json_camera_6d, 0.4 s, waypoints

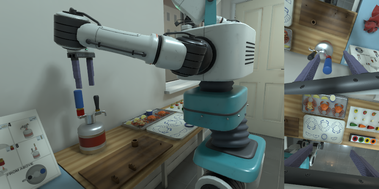R 310 -275 1077, 5 98 19, 66 -18 73, 128. L -255 -46 738, 5 98 20, -30 20 -93, 80. Base. Camera 441, -6 -98 -20
{"right": {"position": [0.310, -0.275, 1.077], "rotation": [-0.752, -0.088, 0.654, 0.657, -0.181, 0.731], "gripper": 0.128}, "left": {"position": [-0.255, -0.046, 0.738], "rotation": [0.954, 0.011, -0.300, -0.296, 0.203, -0.933], "gripper": 0.080}, "base": [0.000, 0.000, 0.000]}

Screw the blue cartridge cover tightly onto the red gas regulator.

{"right": {"position": [0.310, -0.275, 1.077], "rotation": [-0.752, -0.089, 0.654, 0.657, -0.182, 0.731], "gripper": 0.128}, "left": {"position": [-0.205, -0.052, 0.699], "rotation": [0.975, -0.110, 0.195, 0.213, 0.179, -0.961], "gripper": 0.080}, "base": [0.000, 0.000, 0.000]}
